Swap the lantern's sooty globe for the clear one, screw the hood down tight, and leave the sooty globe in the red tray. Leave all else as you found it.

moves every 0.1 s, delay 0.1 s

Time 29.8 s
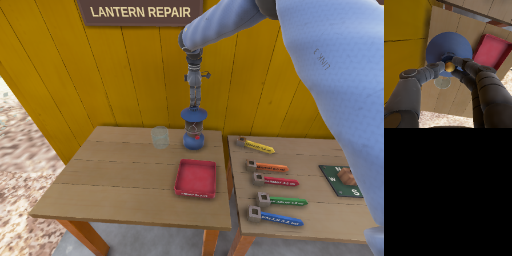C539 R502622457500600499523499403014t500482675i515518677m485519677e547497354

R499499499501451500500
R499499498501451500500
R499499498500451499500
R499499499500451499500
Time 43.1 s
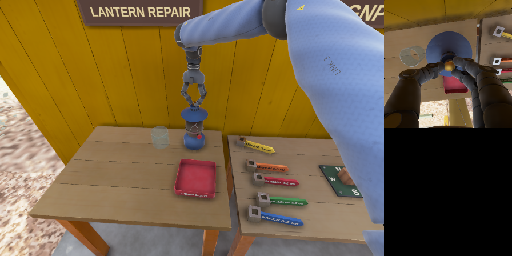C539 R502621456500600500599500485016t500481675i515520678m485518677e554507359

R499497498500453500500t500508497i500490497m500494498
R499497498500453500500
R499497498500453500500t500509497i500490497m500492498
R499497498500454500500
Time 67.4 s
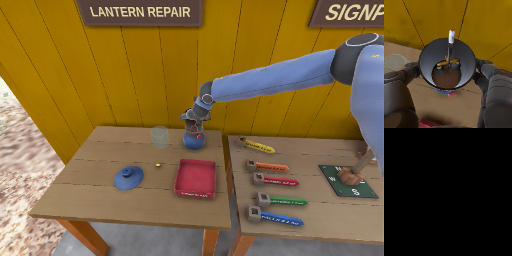C539 R503647455488569571599501515104t500434677i515560678m485559678e605534358

Rt500513501i500490500m500490500
Rt500516500i500486500m500486500
Rm500486500
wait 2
R498494499
R498489499
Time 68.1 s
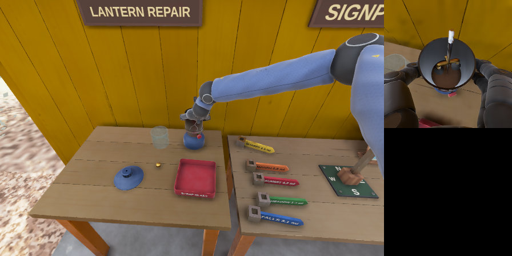C539 R503647455488569571599501515099t500436677i515557678m485557678e605534358

R499482499e498489499
R499476499e499486498
R498468499
R499462499
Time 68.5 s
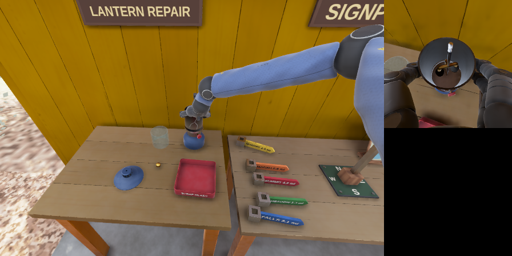C539 R503640455489569571599500515099t500436677i515557678m485557678e605529357

R500455499500500499500
R499450499
R498447499
R499447496
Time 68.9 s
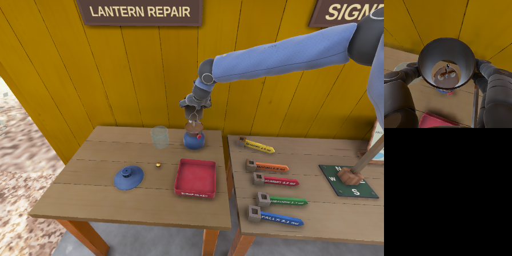C539 R503622455489569571599500516099t500436677i515557678m485557678e606519354

R499451486
R500459473e507474488
R500476459500499499500e511479488
R500491450500498499500e514488489
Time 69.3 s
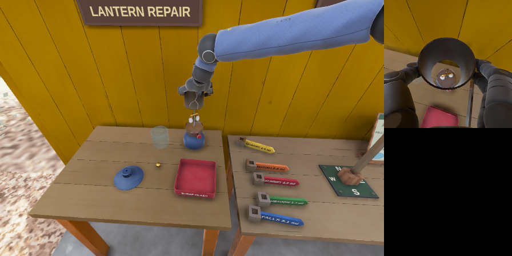C539 R503603449489569571599500516099t500436677i515557678m485557678e609507349

R500506448500498500500e514497492
R500514450500498500500e512502495
R500523453499498500500e509507499
R500531456499498499500e508512502
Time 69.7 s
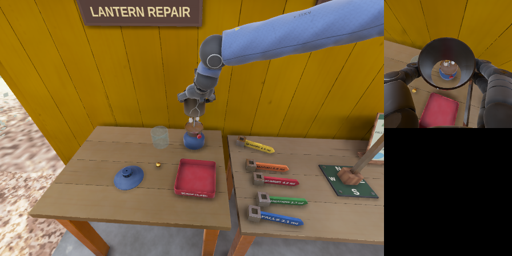C539 R504603429487569571598500519099t500436677i515557678m485557678e614503346

R500536459500498499500e506518505
R499537461500498500500e505520506
R500538462499498500500
R500537462499498500500
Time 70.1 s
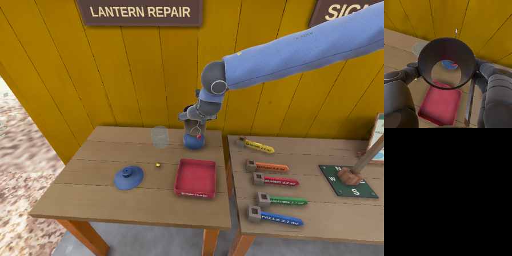C539 R504618411485569571598499521099t500436677i515557678m485557678e616508347

R500538462499498500500
R500538463500497499500e499526509
R500539466500497499500e499529509
R500541470e500534509
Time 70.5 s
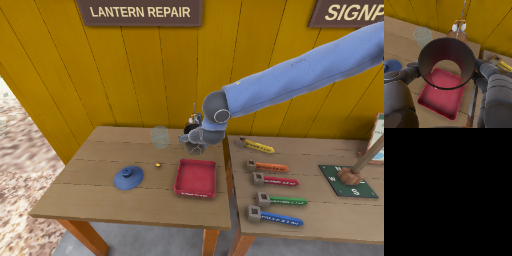C539 R505635396482569570597499525099t500435677i515557678m485557678e614518351

R499543477499499500500e501538508
R499542483e502539507
R499538490e505537504
R499532494e507532501
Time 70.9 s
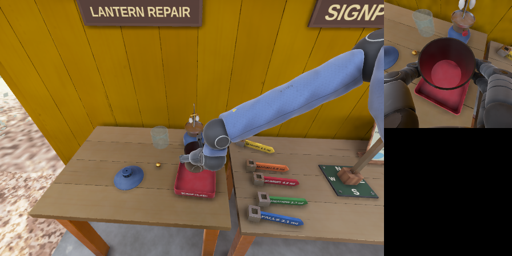C539 R505653386481570569596499527099t500435677i515557678m485557678e612532355

R499525497e508526499
R500518498e508518498
R499508499e507509497
Re506505498
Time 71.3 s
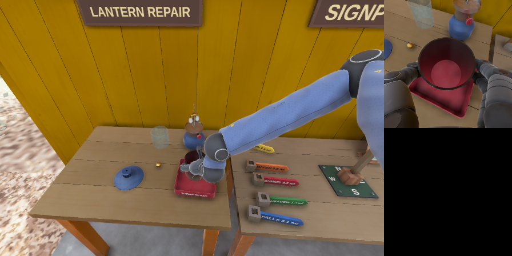C539 R506665385481570569596499527099t500435677i515557678m485557678e613543357

hold
hold
hold
R499506499501500500500
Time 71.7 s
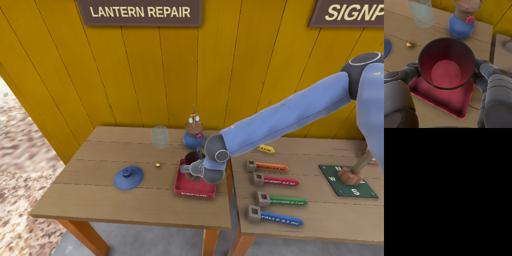C539 R506666385481570569596499527099t500435677i515557678m485557678e613544356

R499514499e505514499
R499519499e504516499
R499519498e505516498
R499517497e504513499
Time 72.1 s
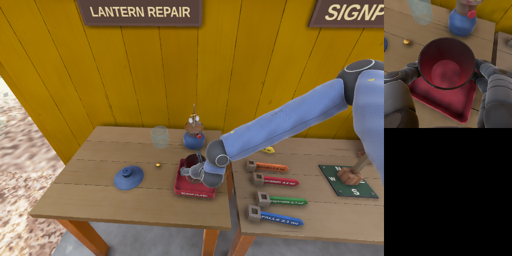C539 R506672385481569570596499527099t500435677i515557678m485557678e614548357

R499512498e504509499
R499506498
R499501499
hold
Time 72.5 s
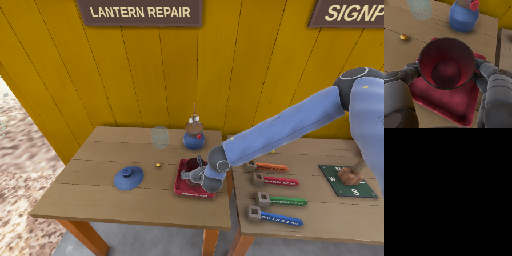C539 R506678385481569570596499526099t500435677i515557678m485557678e614553357

hold
hold
R498500498
R498502498
R499503499
